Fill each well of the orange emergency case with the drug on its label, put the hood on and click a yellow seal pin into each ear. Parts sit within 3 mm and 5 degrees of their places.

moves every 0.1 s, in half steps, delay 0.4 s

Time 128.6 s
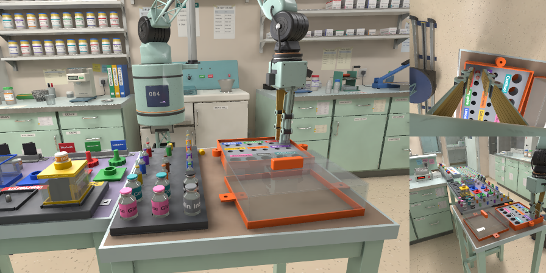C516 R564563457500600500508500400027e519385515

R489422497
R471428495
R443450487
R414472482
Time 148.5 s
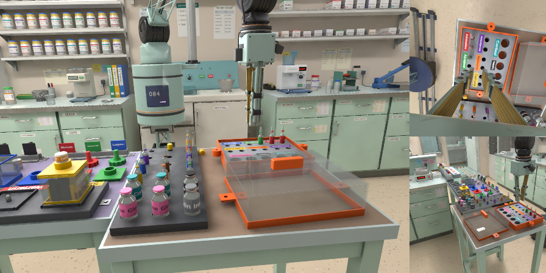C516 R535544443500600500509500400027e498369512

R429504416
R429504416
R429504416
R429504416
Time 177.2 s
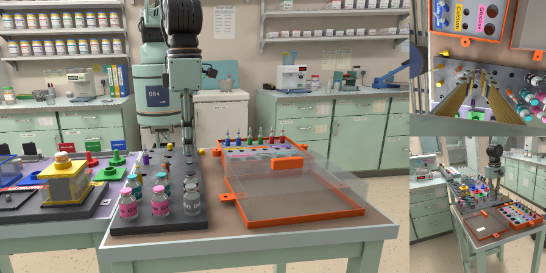C516 R487556423500600500508500400014e467378493

R597492527
R604494529
R609496530
R609498530
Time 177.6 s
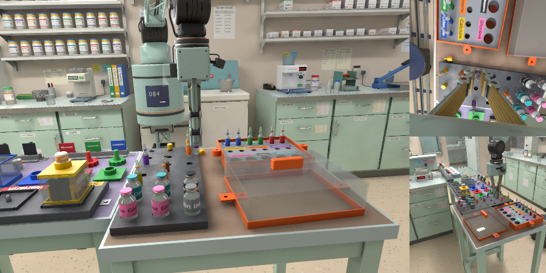C516 R494552425500600500508500400014e470376495

R608498528
R608498528
R609500530
R609502530
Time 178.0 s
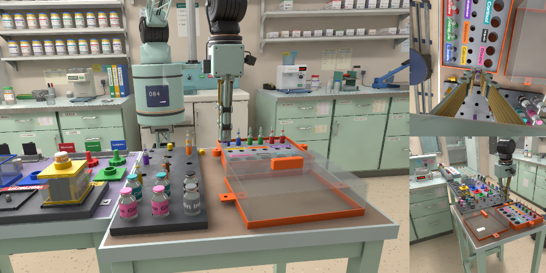C516 R516551430498600500508500400014e484377500

R609502530
R608502528
R599508527
R586514525
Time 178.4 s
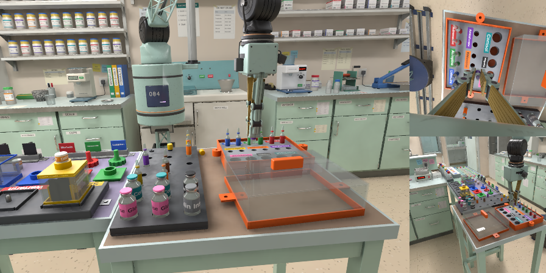C516 R538551436498600500508500400014e498379505

R558520517
R530520509
R511512503
hold
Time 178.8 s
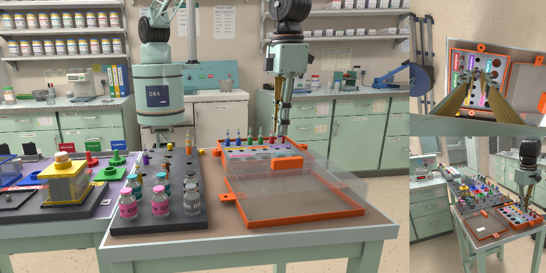C516 R559552442498600500508500400014e511384510

hold
hold
R497508499
R497516499
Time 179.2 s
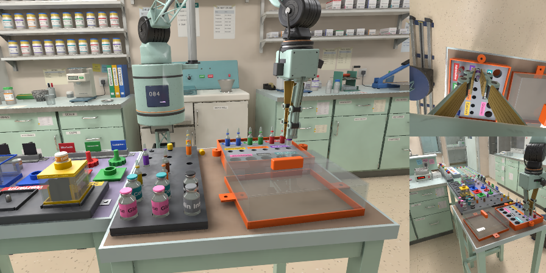C516 R565555443499600500508500400014e516388512

R499528498
R500530500
R500528500
R500520500
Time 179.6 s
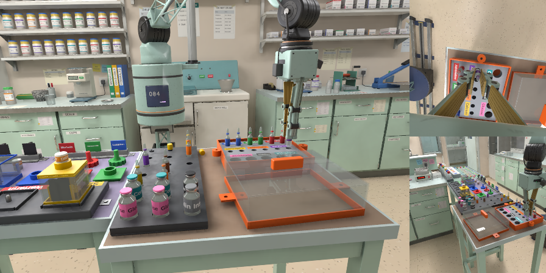C516 R565556443500600500508500400014e516388511

R500512500
hold
hold
hold
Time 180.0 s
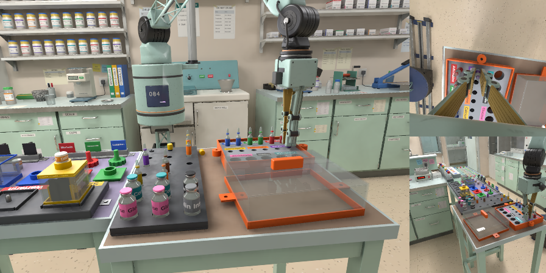C516 R565561443500600500508500400014e517392510

R500502500500500500512
hold
hold
hold
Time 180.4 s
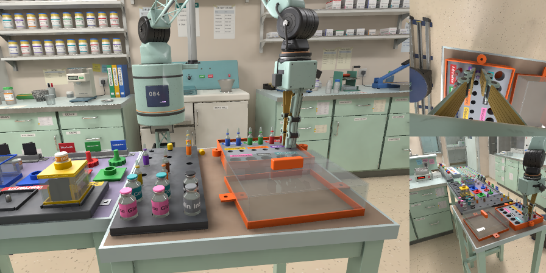C516 R565562443500600500508500400014e517393509

R500496500
R500486500
R500472500
R500446500
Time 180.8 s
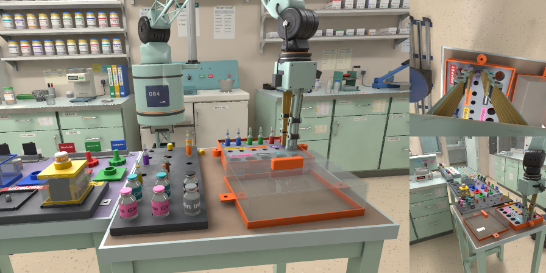C516 R565563443500600500508500400027e517393509

R497426499
R480422496
R457438491
R425464482
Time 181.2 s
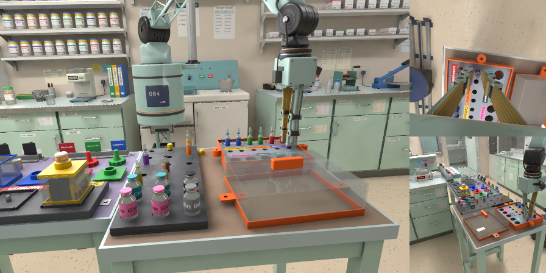C516 R565557443500600500508500400027e516389511

R402482477
R389498475
R389502475
R389502475
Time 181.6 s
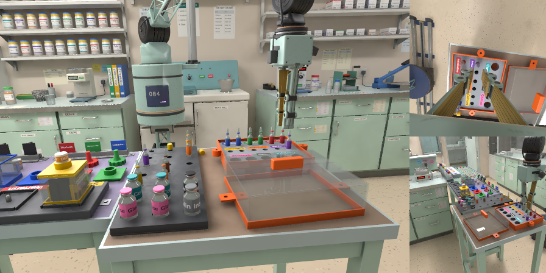C516 R557544441500600499509499400027e509378513

R389502475
R389502475
R389502475
R389502475
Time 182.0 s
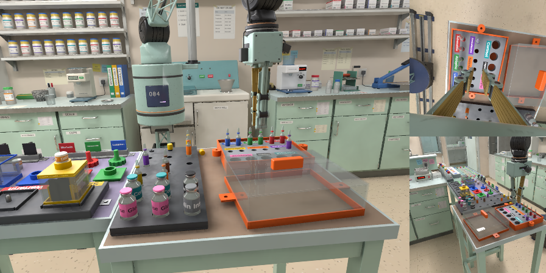C516 R537544437501600500508500400027e499374509

R387502476
R389502475
R389502475
R389502475
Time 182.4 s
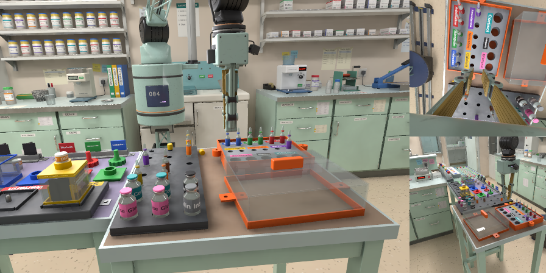C516 R514544432501600500509500400027e485371504

R389502475
R389502475
R389502477
R396502479
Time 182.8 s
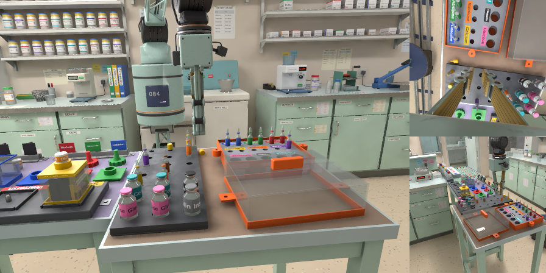C516 R491545427501600500508500400027e471369500

R410502481
R434502484
R459500490
R482500495
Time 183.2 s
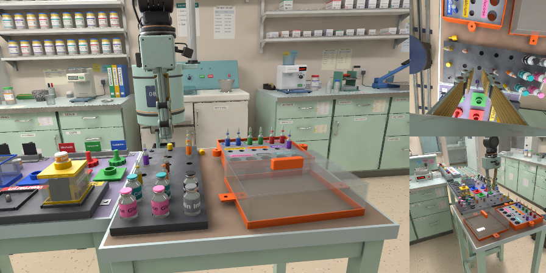C516 R466545422501600500508500400027e453369496

hold
hold
hold
R500510500
